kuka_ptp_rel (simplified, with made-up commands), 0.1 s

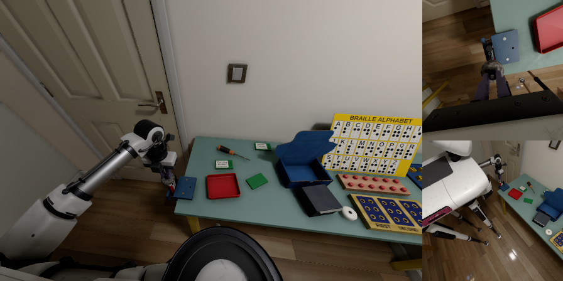R joints -104 87 82 128 -93 -99 153, 527 247 157, -1 0 -100, 6 -100 0, 16. Torso joints 639. Base. Camera 251 14 654, 70 12 -70, 17 -99 0

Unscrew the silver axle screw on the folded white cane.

PTP_REL {A1 0.00, A2 0.00, A3 -0.01, A4 0.00, A5 -0.01, A6 -0.01, A7 -0.58}
GRIP(0.0)
